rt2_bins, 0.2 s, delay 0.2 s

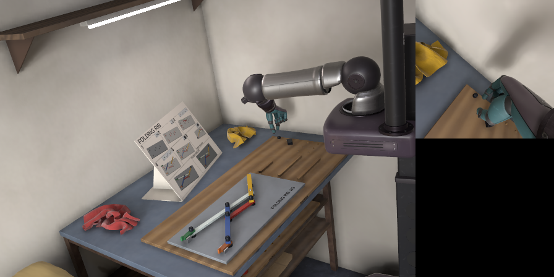R 544 -415 837, 0 1 -100, -9 -100 -1, 12, tips 15 28 125, 15 66 126, 7 43 74, -10 40 66, -21 39 59. Base. Camera -252 1378 1661, 50 -77 -38, -86 -47 -18

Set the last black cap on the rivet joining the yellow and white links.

0 128 125 122 129 128 126 224 128 128 128 128 128 128 128 128 128 128 128 128 128 128 128 128 128 128
